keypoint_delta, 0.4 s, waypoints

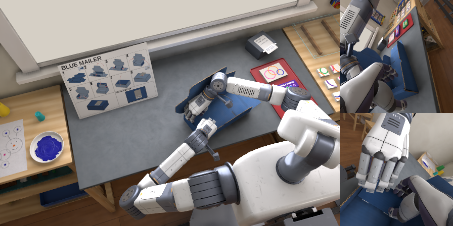R 123 1258 621, -3 100 0, -83 -2 -56, 37, tips 14 21 125, 21 73 125, 4 73 126, -12 74 122, -28 76 109. L 156 1246 530, -12 96 23, -69 9 -72, 64, tips 15 -7 124, 21 -86 125, 4 -87 125, -12 -87 122, -28 -89 109. Base. Camera 1349, 0 89 46, 100 0 0

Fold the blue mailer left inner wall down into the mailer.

R499520501512498508503503503t500500500i498510502m499501500r500500500l500500500 L480538523506501501515506479t500499500i500500500m500500500r500500500l500500500 B500500500
